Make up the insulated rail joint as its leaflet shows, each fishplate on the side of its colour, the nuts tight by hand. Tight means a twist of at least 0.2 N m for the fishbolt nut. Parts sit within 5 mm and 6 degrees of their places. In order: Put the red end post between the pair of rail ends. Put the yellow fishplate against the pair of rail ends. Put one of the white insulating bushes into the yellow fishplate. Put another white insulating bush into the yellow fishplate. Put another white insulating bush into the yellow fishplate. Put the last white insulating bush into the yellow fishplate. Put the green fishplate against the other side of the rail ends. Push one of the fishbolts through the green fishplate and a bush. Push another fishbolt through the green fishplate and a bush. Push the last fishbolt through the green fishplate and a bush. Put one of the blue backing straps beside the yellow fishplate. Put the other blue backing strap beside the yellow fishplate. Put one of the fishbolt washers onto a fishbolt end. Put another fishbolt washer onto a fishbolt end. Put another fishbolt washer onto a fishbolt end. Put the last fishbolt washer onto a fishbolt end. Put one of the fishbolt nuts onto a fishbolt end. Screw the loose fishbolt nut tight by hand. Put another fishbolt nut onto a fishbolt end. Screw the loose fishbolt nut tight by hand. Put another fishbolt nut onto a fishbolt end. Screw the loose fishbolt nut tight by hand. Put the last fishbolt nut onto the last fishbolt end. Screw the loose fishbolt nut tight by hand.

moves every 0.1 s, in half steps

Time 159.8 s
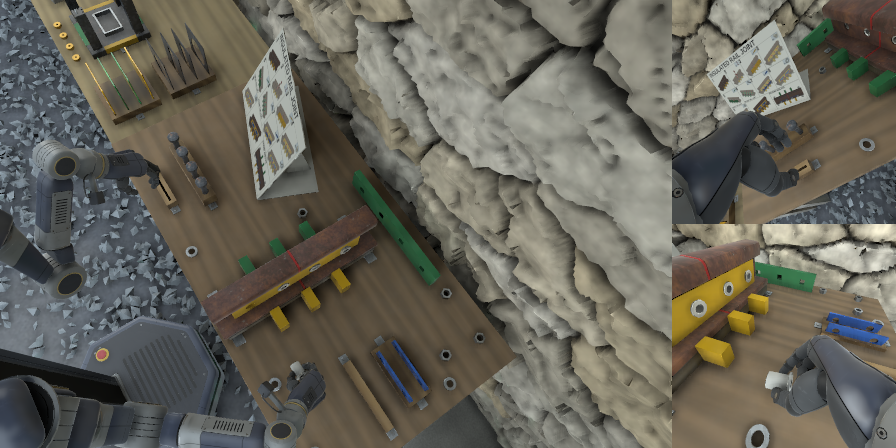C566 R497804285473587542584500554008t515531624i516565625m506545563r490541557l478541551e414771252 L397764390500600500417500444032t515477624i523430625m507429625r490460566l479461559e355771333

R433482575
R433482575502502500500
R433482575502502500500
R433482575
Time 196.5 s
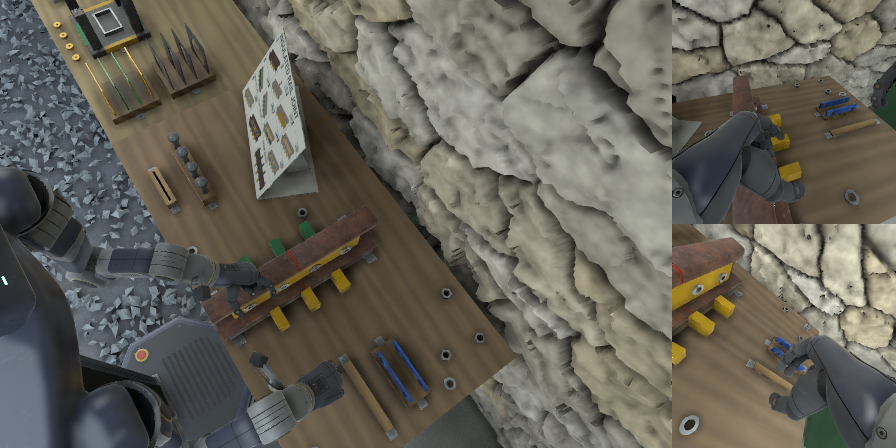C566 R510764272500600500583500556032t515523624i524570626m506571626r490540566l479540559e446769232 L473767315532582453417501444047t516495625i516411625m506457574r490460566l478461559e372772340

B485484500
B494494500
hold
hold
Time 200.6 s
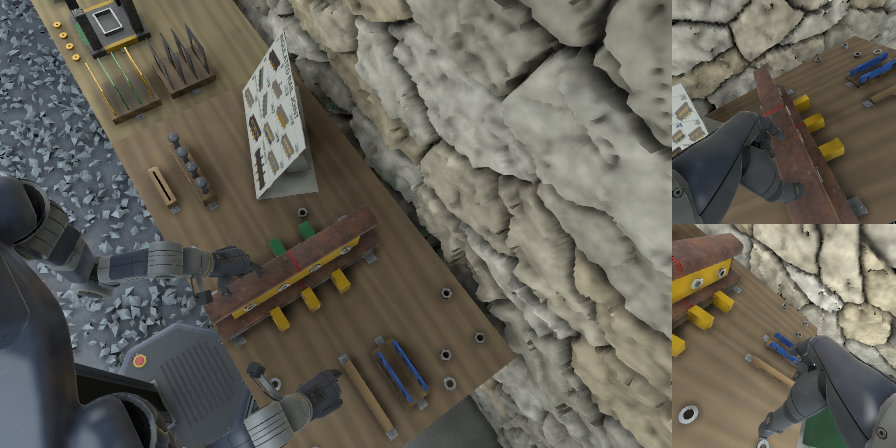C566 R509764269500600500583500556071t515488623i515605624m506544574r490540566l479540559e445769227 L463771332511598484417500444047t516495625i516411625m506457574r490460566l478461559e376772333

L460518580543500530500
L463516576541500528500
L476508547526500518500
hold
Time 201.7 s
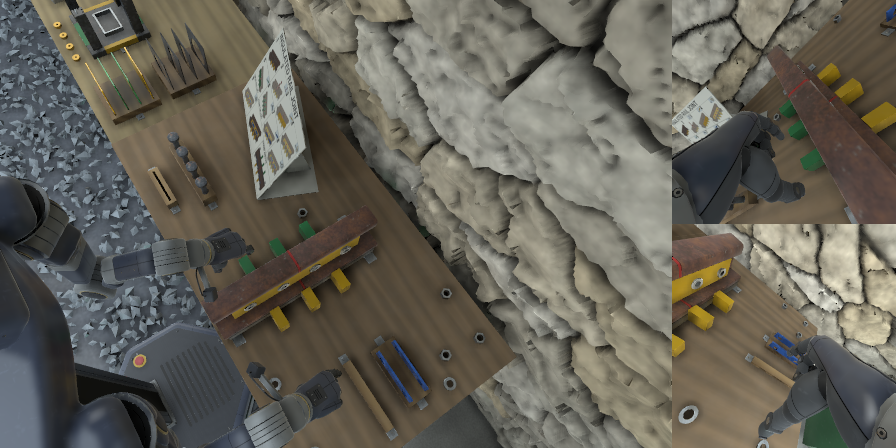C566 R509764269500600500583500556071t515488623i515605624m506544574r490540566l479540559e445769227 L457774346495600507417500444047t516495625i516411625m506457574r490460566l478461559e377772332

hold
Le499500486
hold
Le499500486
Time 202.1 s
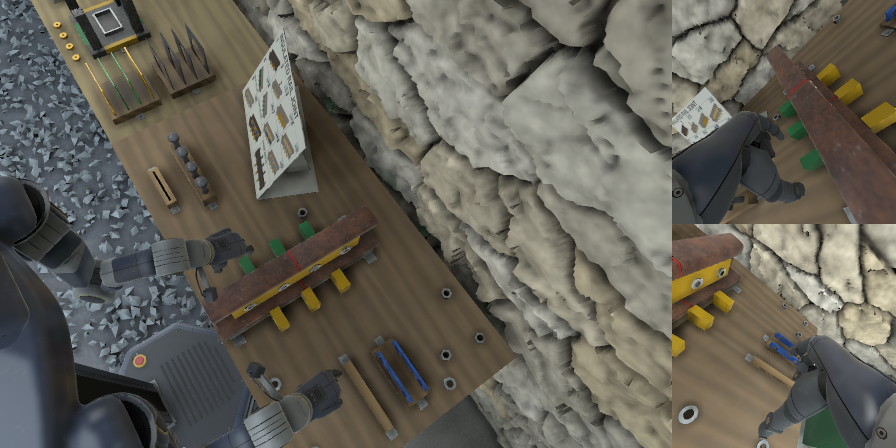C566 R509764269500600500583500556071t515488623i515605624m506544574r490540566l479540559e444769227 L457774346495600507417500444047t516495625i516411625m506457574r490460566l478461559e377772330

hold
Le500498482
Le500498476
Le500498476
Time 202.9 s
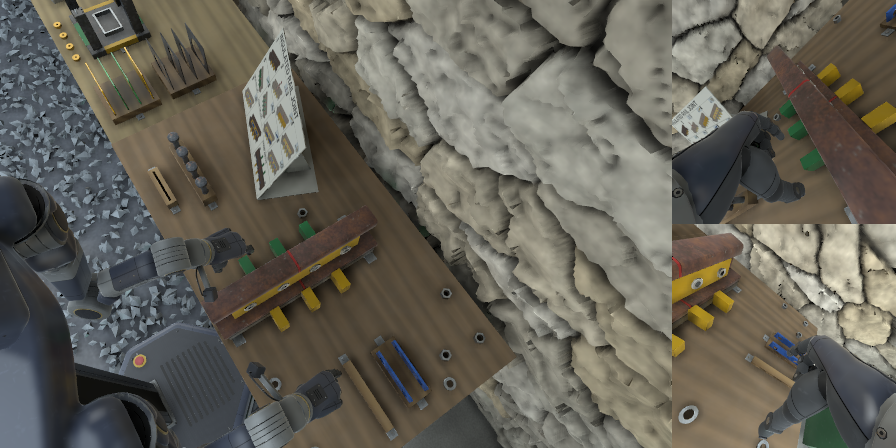C566 R509764269500600500583500556071t515488623i515605624m506544574r490540566l479540559e445769227 L457774346495600507417500444047t516495625i516411625m506457574r490460566l478461559e377771319

Le500490460
hold
hold
hold
hold
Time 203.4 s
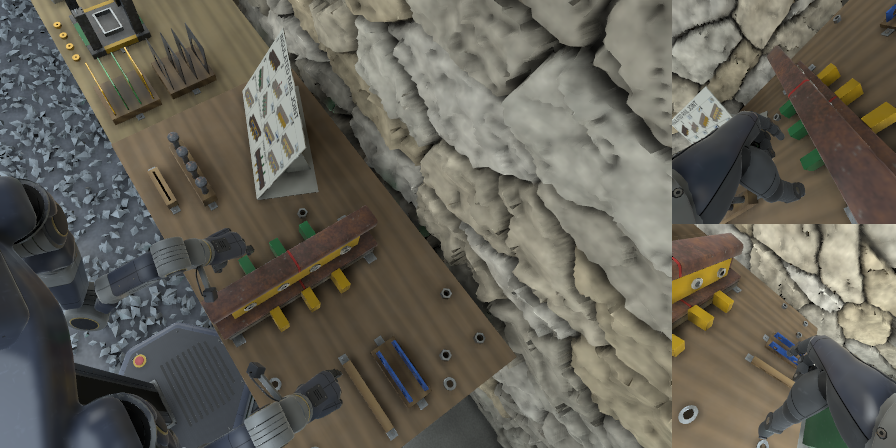C566 R509764269500600500583500556071t515488623i515605624m506544574r490540566l479540559e444769227 L457774346495600507417500444047t516495625i516411625m506457574r490460566l478461559e377770314

hold
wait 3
R502504516504500502500t501504501i500491501 L490502517509500505500t499497500i499505500
R507512533507500505500t501512502i500483502 L481504536519500512500t499490500i499513500e501508530
R511518551511500507500t500512501i499484501 L473506553528500519500t500490500i500513500e497512551
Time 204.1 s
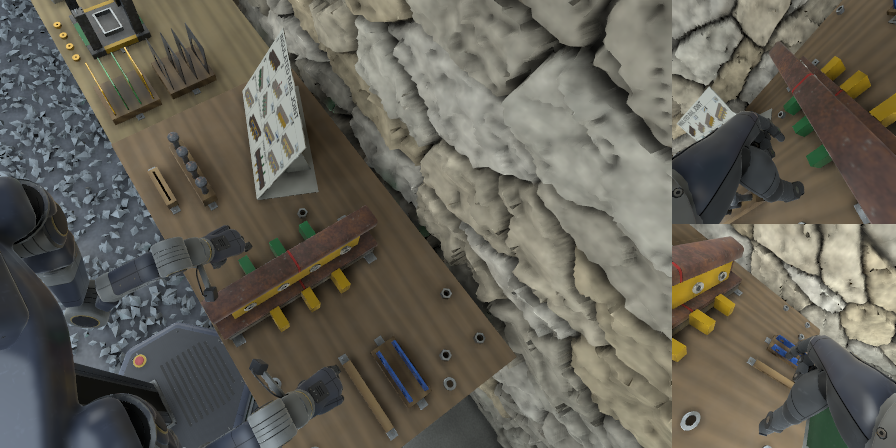C566 R510765273498600503583500556062t515493624i515596625m506544574r490540566l479540559e446769227 L455774350491599515417500444040t515492625i515417625m506457574r490460566l478461559e377771317

R516522565513500509500t500513500i500487500 L467510570535500525500t500490500i500512500e492510557
R515526571515500511500t500510500i500489500 L463512574539500526500t500491500i500505500e484506558
R515526571517500510500t500512500i500488500 L463512574541500526500t500502500i500501500e477504553
R517524571517500508500t500512500i500488500 L463512574541500528500t501494499i501509499m500500499r500500499l501500499
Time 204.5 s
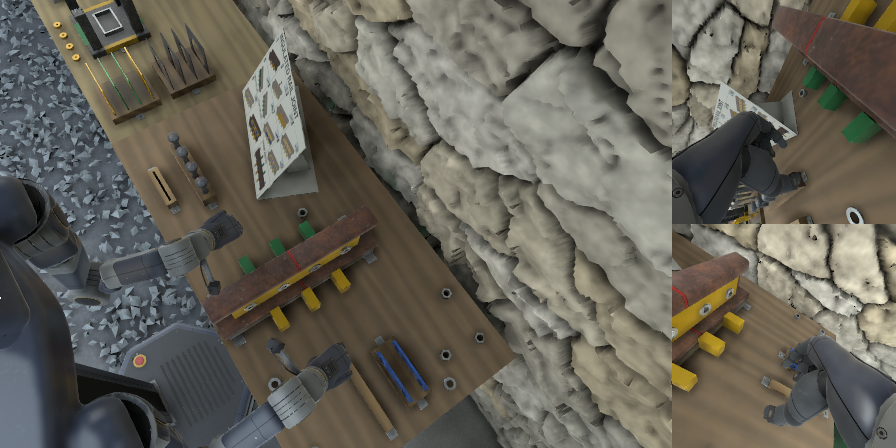C566 R514771288490599513583501556038t515508625i515579626m506544574r490540566l479540559e451768228 L447776367472587541417500444025t515482625i515427625m506457574r490460566l478461559e373772330

R517524571515500509500t500511500i500488500 L461514574539500528500t500497500i500502500m500499500r499500500l501500500
R517526571517500508500t500510500i500489500 L461522574539500526500t500495500
R519526570517502508500t500509500i500495500 L463530576539500526500t500491499i500507499m500500499r500500499
R517526571515502511500t500510500i500496500 L465542572539500524500t500499500i500499500m500500501r501500500
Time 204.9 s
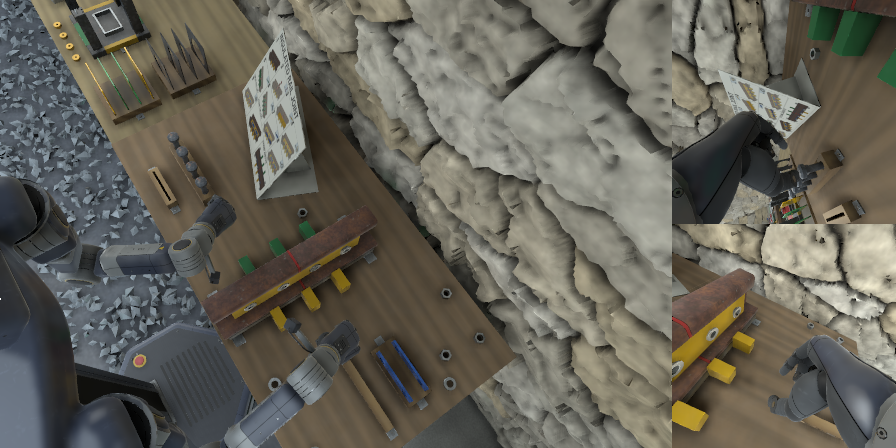C566 R519777304483595525583500556018t515521625i515566626m506544574r490540566l479540559e457767230 L439780384456563564417500444018t515477624i515431625m506456574r490460566l479461559e366771342

R517526569515500511500t500502499i500495499 L465554568536500523500m500500501
R517526569517500508500t501511497i502486496m500500498r500501498l500500499 L470566561530500521500m500500501r500500501
R519526568517502508500t500502500i500498500m499500500r500501500l500499500 L473572553526500520500
R519526570517502510500t500511498i501492498m500500499r500500499l500500499e536486517 L478560538521500514500
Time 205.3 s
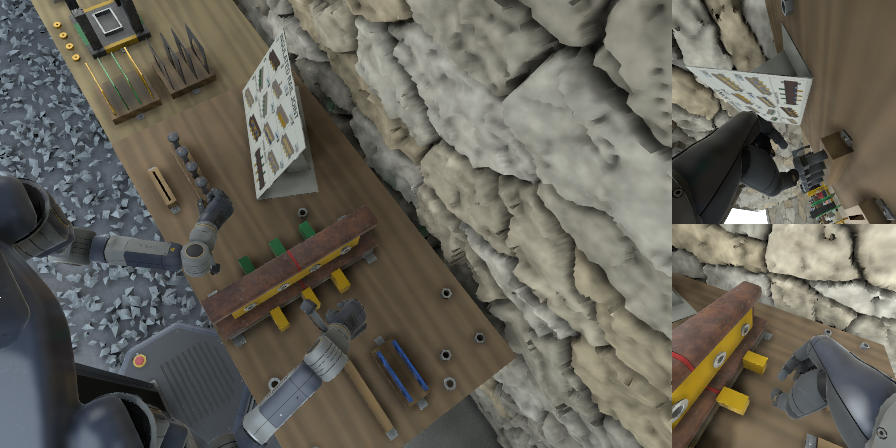C566 R523783320475590536583501556005t516530623i516557624m506544573r490541565l479539559e464765233 L432793399448537577417500444020t515478625i515429625m506456574r490460566l479461559e359768351

R519526570517500510500t499498501i499508502m500500501r500500501l500500501 L484542526515500509500
R519526568517500508500t499498501 L493522513507500505500
R519526568517502508500r500500501
R517526569515502509500
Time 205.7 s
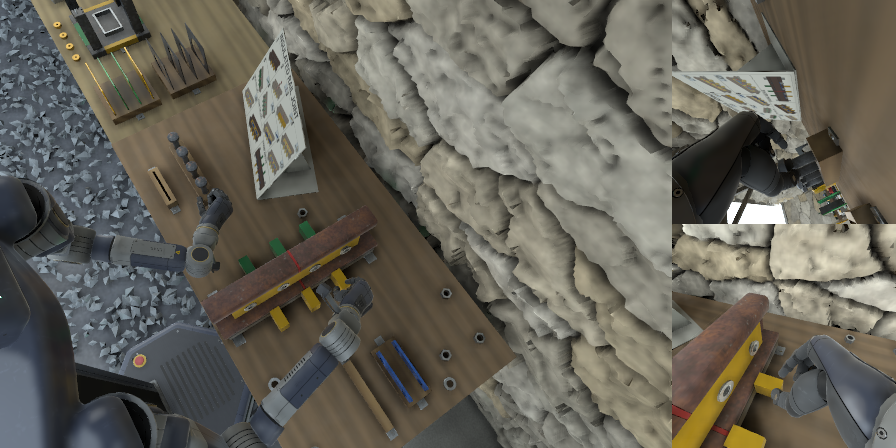C566 R527789337468583546583501556009t515529624i516564625m506544574r490540566l478539560e472762239 L430799403446529579417500444020t515478625i515429625m506456574r490460566l479461559e359768351

R517528569515500509500 L498498498
R519528570517500508500
R519524568517502508500
R515520555513502507500
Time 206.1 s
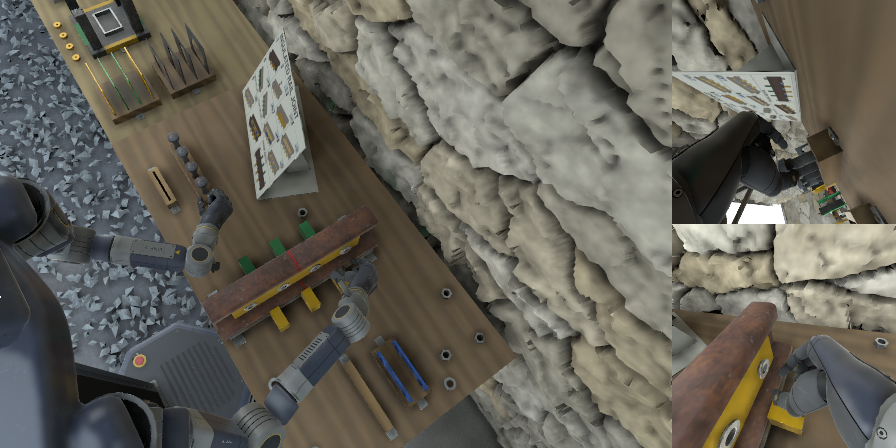C566 R531795353462574555583501556010t515529624i516564625m506544574r490540566l478539560e479757249 L430799403446529579417500444020t515478625i515429625m506456574r490460566l479461559e359768352

R510514537509500505500
R504506518
R500500504502502500500
hold
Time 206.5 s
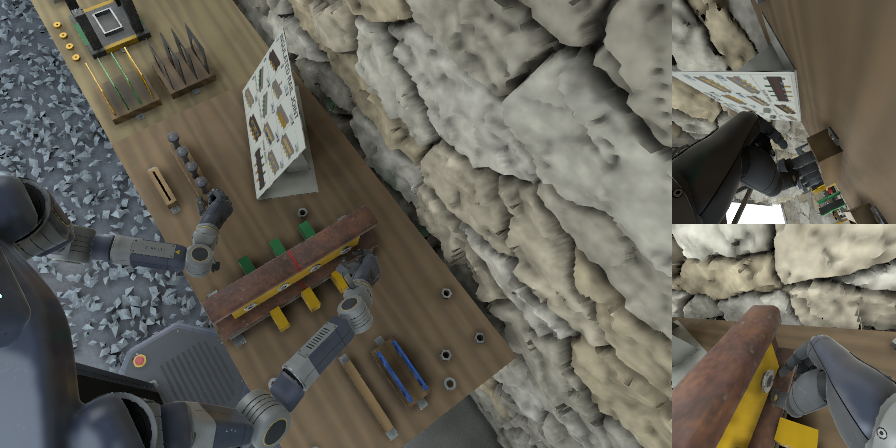C566 R533797358461571558583501556010t515529624i516565625m506544574r490540566l478539560e481756254 L430799403446530579417500444020t515478625i515429625m506456574r490460566l479461559e359768352

hold
hold
hold
R498500496
L500500498
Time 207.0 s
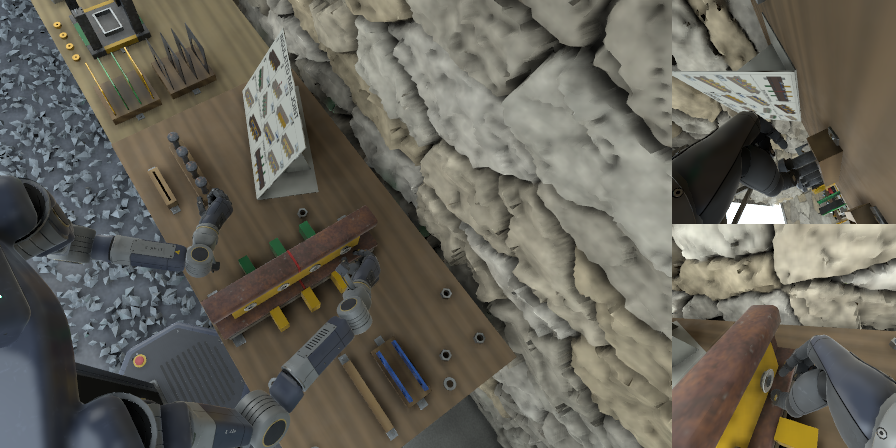C566 R532797358461571558583500555010t515529624i516564625m506544574r490540566l478539560e480756254 L430799403446529579417500444020t515478625i515429625m506456574r490460566l479461559e359768352

hold
hold
hold
L487504513t500497500
L477508528t501490498i501508499m500500499r500500499l500500499
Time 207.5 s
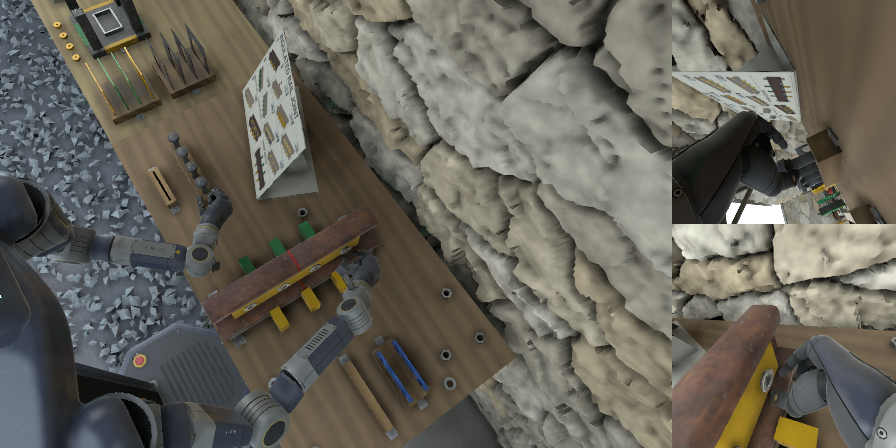C566 R532797358461571558583500555010t515529624i516565625m506544574r490540566l478539560e480756253 L429800404446529579417500444020t515477625i515429625m506456574r490460566l479461559e359768352

L473510535t500496500i500503500m499500500l500500501
L475510531t500493499i500506499m500500499l500500499
L484506518t501484496i502514496m500500497r500500498l500500498
R500498498 Lt499502500i499499500m500500501r500500501l500500501
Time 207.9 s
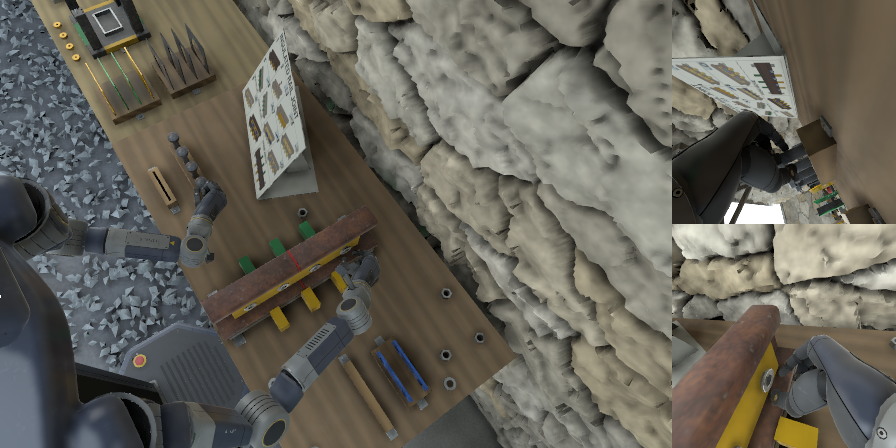C566 R532797358461571558583500555010t515529624i516564625m506544574r490540566l478539560e480756253 L425802410446529579417500444005t516467623i516437624m506456573r490460565l479461558e355766355

Lt499507501r500500501l500500501
Lt499509502i498494502m500500502
Lt500504501i499498501
Lt500495500i500504500
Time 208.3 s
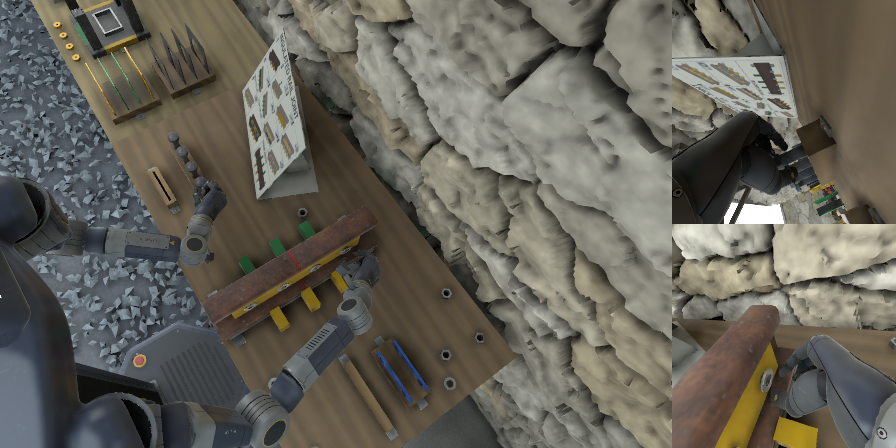C566 R533797358461571558583500555010t515529624i516565625m506544574r490540566l478539560e480756254 L425802410446529579417500444016t514474625i515432626m506457574r490460566l479461560e355766355

Lt501492500i501507500
hold
Lt500495500i500506500
Lt500496499i500505499
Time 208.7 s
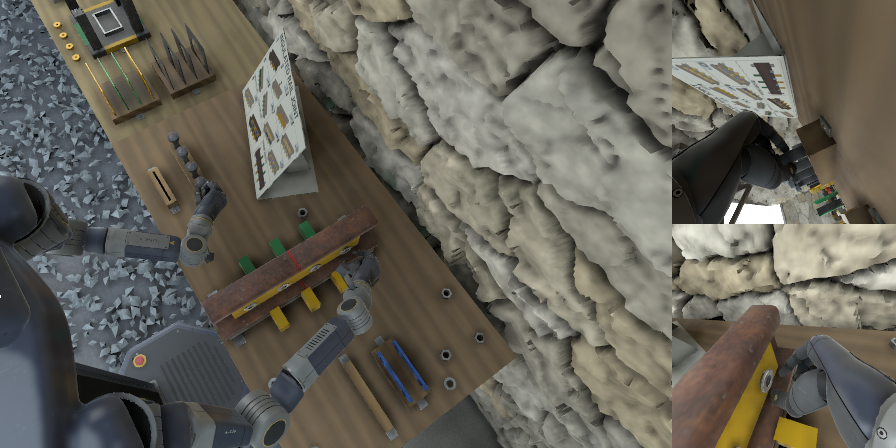C566 R533797358461571558583500555010t515529624i516565625m506544574r490540566l478539560e480756254 L425802410446530579417500444006t515468625i515437626m506457574r490460566l479461560e355766355

Lt502480493i504521492m500500498r500499498l500500498
Lt504465483i507535482m500500497r500500497l501500497
Lt506459477i508540475m500500497r500500497
Li507540475m500500497r500500497l501499497
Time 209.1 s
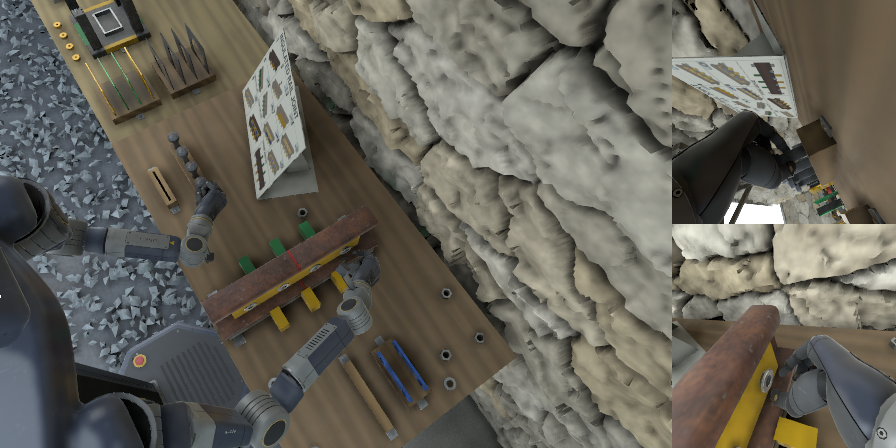C566 R533797358461571558583500555010t515529624i516564625m506544574r490540566l478539560e480756254 L425802410446530579417500444002t515465624i517439626m506456572r490460564l479461557e355766355

Lt505460477i508541475m500500497r500500497
Lm500500497r500500497l500500498
Lm500500497r500500497l500500498
hold
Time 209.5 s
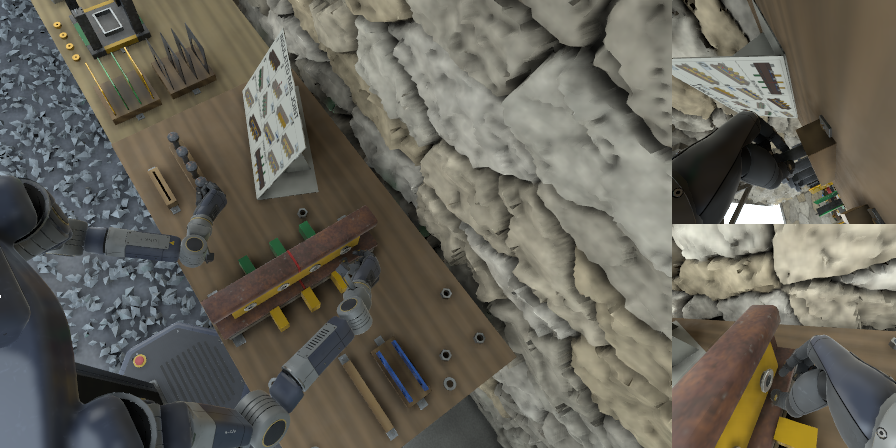C566 R533797358461571558583500555010t515529624i516565625m506544574r490540566l478539560e480756254 L425802410446530579417500444001t515464624i516439626m506456568r490460560l479460554e355766355

L500494498t506461478i509542474m500500497r500499497l500499498
L500482498
L498464500m500500497l500499498
L498448498r499499499
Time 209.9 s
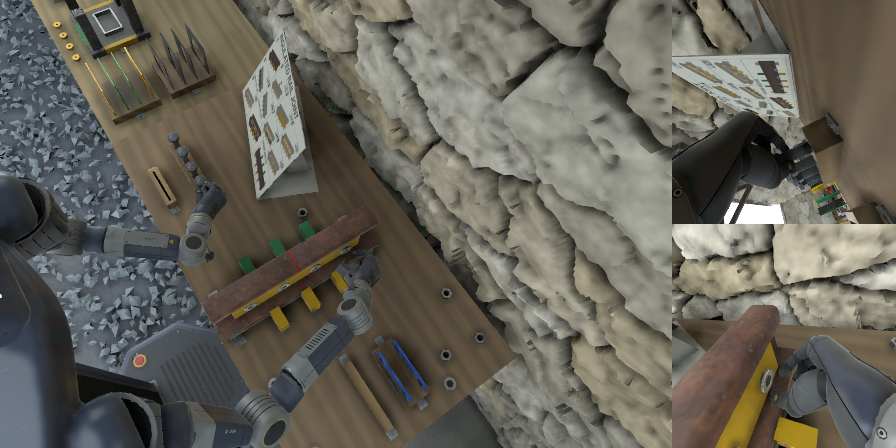C566 R533797358461571558583500555010t515529624i516565625m506544574r490540566l478539560e480756253 L425798410446530579417499444002t515464624i516439626m506456565r491459557l479459552e354766355

L504438496500500498500
R498498498 L520440494493500495500m500499499r499499499l500499499e513508491
L527454493491500493500
L518476494
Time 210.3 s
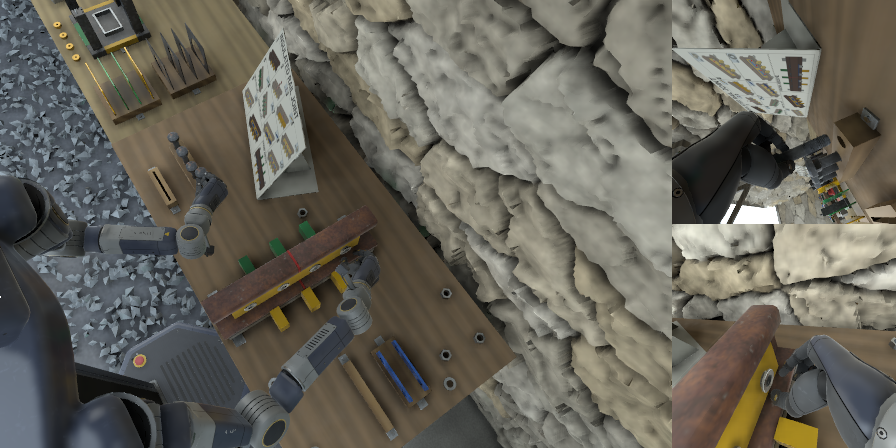C566 R532797358461571558583500555010t515529624i516565625m506544574r490540566l478539560e480756253 L429787409447535578417500444002t515464624i516439626m506455563r490458556l478458551e356767354

hold
hold
hold
Le500504484
